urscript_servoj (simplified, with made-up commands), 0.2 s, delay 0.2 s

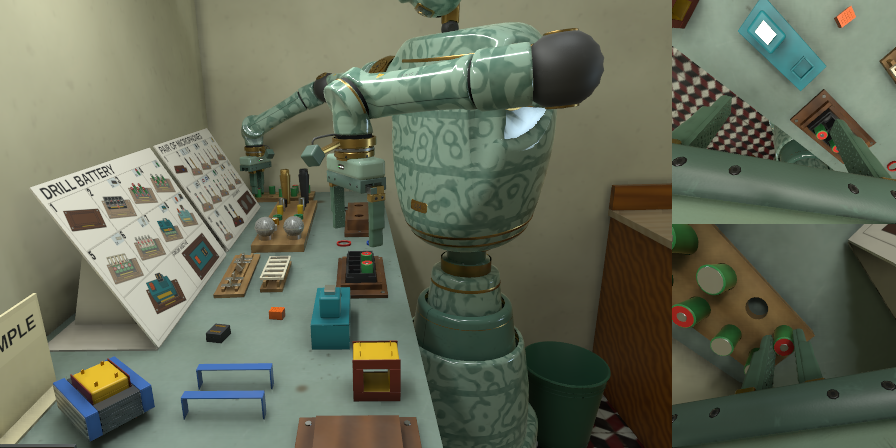R joints 52 90 -75 63 126 -74 -130, 309 -708 839, 0 0 -100, 87 50 1, 21. L joints 102 50 -99 113 121 -101 95, 449 219 960, 0 0 -100, 0 -100 0, 110. Torso joints 311. Base. Camera 827 879 1198, -44 -85 -29, -88 47 -3
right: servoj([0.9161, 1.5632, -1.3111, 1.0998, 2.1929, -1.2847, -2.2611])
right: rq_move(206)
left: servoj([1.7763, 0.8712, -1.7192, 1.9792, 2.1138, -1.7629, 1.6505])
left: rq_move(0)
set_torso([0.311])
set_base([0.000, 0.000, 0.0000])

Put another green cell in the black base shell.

right: servoj([0.9649, 1.6442, -1.2317, 1.1825, 2.1974, -1.4337, -2.1888])
right: rq_move(255)
set_base([0.000, 0.000, 0.0001])
